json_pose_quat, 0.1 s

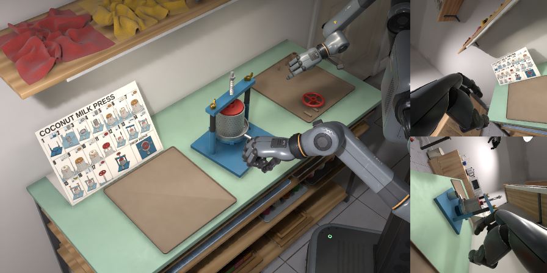R 429 -377 957, 65 -3 -76, 47 80 37, 20, tips 17 21 123, 26 71 125, 6 44 75, -13 40 67. L 489 398 1232, 34 0 -94, -94 0 -34, 24, tips 17 -18 124, 26 -74 125, 6 -44 75, -13 -40 66. Base. Camera 430 1316 2236, 15 -70 -70, -98 -21 0
{"right": {"position": [0.429, -0.377, 0.957], "rotation": [0.332, 0.301, 0.889, 0.093], "gripper": 0.020, "thumb": [0.017, 0.021, 0.123], "index": [0.026, 0.071, 0.125], "middle": [0.006, 0.044, 0.075], "ring": [-0.013, 0.040, 0.067]}, "left": {"position": [0.489, 0.398, 1.232], "rotation": [0.121, -0.695, 0.698, -0.122], "gripper": 0.024, "thumb": [0.017, -0.018, 0.124], "index": [0.026, -0.074, 0.125], "middle": [0.006, -0.044, 0.075], "ring": [-0.013, -0.040, 0.066]}, "base": [0.000, 0.000, 0.000]}

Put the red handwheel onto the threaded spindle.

{"right": {"position": [0.402, -0.389, 0.929], "rotation": [0.337, 0.215, 0.911, 0.096], "index": [0.026, 0.072, 0.125], "middle": [0.006, 0.044, 0.074], "ring": [-0.013, 0.041, 0.067]}, "left": {"position": [0.489, 0.399, 1.232], "index": [0.025, -0.073, 0.125]}}
